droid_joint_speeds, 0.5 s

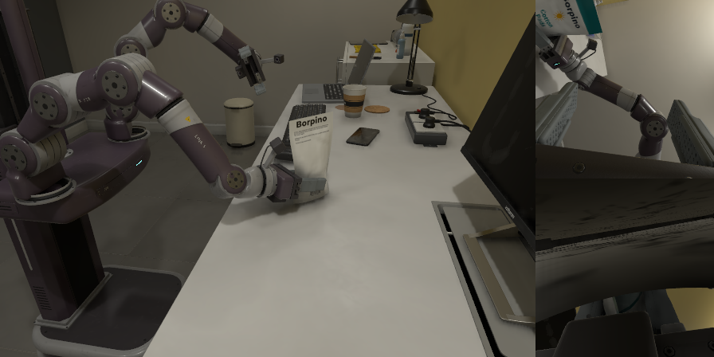R joints 1 45 18 82 -56 -52 -151, 676 -57 45, 73 64 -25, -66 75 -1, 37. L joints 26 20 19 92 -96 -97 -61, 489 157 248, 29 -96 0, -33 -10 94, 94. Torso joints 474. Camera 740 -862 448, -19 88 -44, 98 20 -3

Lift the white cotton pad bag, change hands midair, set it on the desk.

[0.00, -0.04, 0.00, 0.02, -0.01, 0.01, 0.02, 0.33, 0.00, -0.01, 0.00, 0.01, 0.00, 0.00, -0.01, 0.00, 0.000]
